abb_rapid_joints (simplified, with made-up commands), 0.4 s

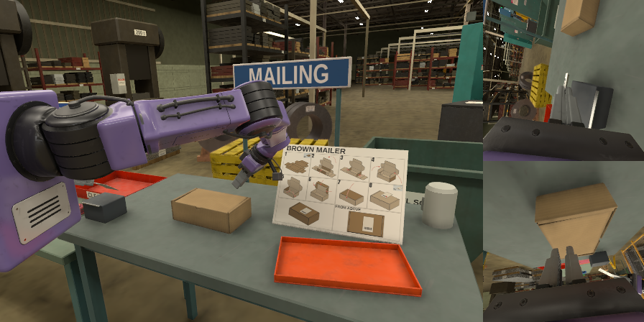R joints 105 60 49 67 -8 -69 -70, 595 -387 136, 24 60 -76, -93 37 -1, 13. L joints 43 64 114 124 15 29 -43, 531 109 158, 71 -58 -40, -40 14 -91, 0. Torso joints 832. Base. Camera -354 -549 476, 95 15 -27, 14 -99 -4
T_ROB_R: MoveAbsJ [104.7,60.3,49.1,67.3,-8.2,-68.6,-69.7], v10, fine, tool0;
T_ROB_R: g_MoveTo 12.5;
T_ROB_L: MoveAbsJ [42.7,63.8,113.6,123.6,14.6,28.5,-43.5], v10, fine, tool0;
T_ROB_L: g_MoveTo 0.2;
Set_torso [831.8];
Set_base [0.0,0.0,0.0];

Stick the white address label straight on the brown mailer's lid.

T_ROB_R: MoveAbsJ [104.7,60.3,49.1,67.2,-8.1,-68.6,-69.7], v10, fine, tool0;
T_ROB_L: MoveAbsJ [45.5,41.9,110.7,116.7,1.9,44.7,-45.4], v300, fine, tool0;
T_ROB_L: g_MoveTo 0.1;
